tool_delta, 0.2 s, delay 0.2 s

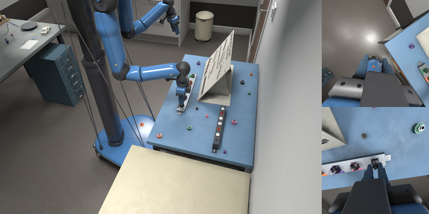R 80 953 995, 0 100 0, -31 0 -95, 18. L 71 838 1596, 22 97 11, 44 0 -90, 40. Base. Camera 1067, -3 71 71, 100 4 0

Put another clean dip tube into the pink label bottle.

R503502483500500500512 L500500500 B500500500
